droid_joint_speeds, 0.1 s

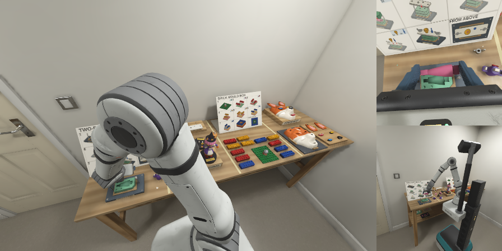R joints -49 17 131 100 -28 130, 450 288 142, 61 0 -79, -13 -99 -10, 77. Torso joints 492. Base. Camera 3 119 715, 72 -29 -63, -37 -93 0

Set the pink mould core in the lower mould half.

[-0.11, 0.36, -0.06, -0.25, 0.06, 0.33, 0.35, 0.001, 0.000, 0.000, 0.00]
